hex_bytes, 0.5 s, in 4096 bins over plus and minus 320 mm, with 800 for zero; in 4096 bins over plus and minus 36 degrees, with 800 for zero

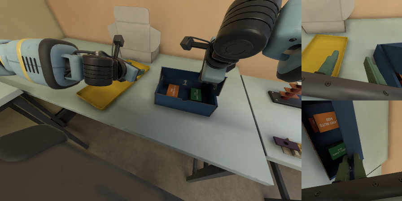R 188 222 314, 18 81 55, 24 -58 78, 11. L -67 253 408, 34 47 82, 85 21 -48, 60. Base. Head 22 49. Camera 390, 0 76 65, 100 0 0

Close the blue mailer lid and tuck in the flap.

80570C8714738047F6B957024EC7D5725878DF374D800800800800800
